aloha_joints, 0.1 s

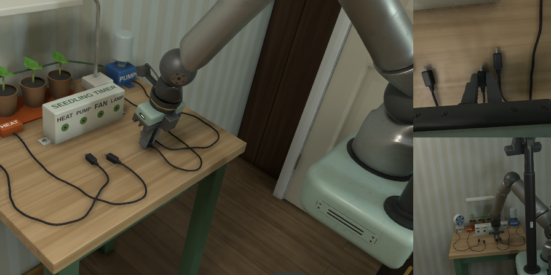R joints -48 41 -10 109 -8 19 46, 477 315 802, 26 1 -97, 2 -100 0, 13. Torso joints 496. Camera -85 917 1390, 46 -69 -56, -74 -64 18
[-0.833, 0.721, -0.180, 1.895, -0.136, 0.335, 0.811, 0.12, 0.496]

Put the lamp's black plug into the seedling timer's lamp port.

[-0.786, 0.695, -0.161, 1.852, -0.136, 0.398, 0.771, 0.00, 0.496]
